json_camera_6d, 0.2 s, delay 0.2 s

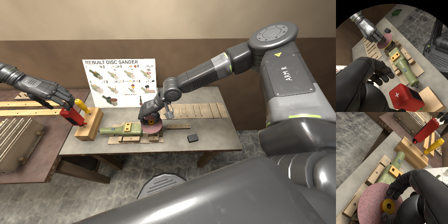R -87 48 593, 0 59 81, -100 7 -5, 33, tips 15 23 124, 24 70 125, 6 71 125, -10 40 66, -21 39 60. L -453 -20 493, 0 59 81, -100 -4 3, 62, tips 15 -8 124, 21 -85 125, 4 -86 125, -12 -86 122, -28 -88 109. Base. Head -17 53. Camera 641, 0 -59 -81
{"right": {"position": [-0.087, 0.048, 0.593], "rotation": [0.085, 0.807, -0.584, -0.996, 0.069, -0.050], "gripper": 0.033, "thumb": [0.015, 0.023, 0.124], "index": [0.024, 0.070, 0.125], "middle": [0.006, 0.071, 0.125], "ring": [-0.010, 0.040, 0.066], "little": [-0.021, 0.039, 0.060]}, "left": {"position": [-0.453, -0.020, 0.493], "rotation": [-0.052, 0.810, -0.585, -0.999, -0.044, 0.028], "gripper": 0.062, "thumb": [0.015, -0.008, 0.124], "index": [0.021, -0.085, 0.125], "middle": [0.004, -0.086, 0.125], "ring": [-0.012, -0.086, 0.122], "little": [-0.028, -0.088, 0.109]}, "base": [0.000, 0.000, 0.000], "head": [-0.304, 0.933]}

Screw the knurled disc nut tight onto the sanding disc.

{"right": {"position": [-0.086, 0.049, 0.595], "rotation": [0.521, 0.690, -0.503, -0.854, 0.421, -0.307], "gripper": 0.033, "thumb": [0.015, 0.023, 0.124], "index": [0.023, 0.071, 0.125], "middle": [0.006, 0.071, 0.125], "ring": [-0.010, 0.040, 0.065], "little": [-0.021, 0.039, 0.059]}, "left": {"position": [-0.452, -0.020, 0.494], "rotation": [-0.052, 0.809, -0.586, -0.999, -0.044, 0.028], "gripper": 0.062, "thumb": [0.016, -0.008, 0.124], "index": [0.021, -0.086, 0.125], "middle": [0.004, -0.086, 0.125], "ring": [-0.012, -0.086, 0.122], "little": [-0.028, -0.087, 0.109]}, "base": [0.000, 0.000, 0.000], "head": [-0.303, 0.933]}
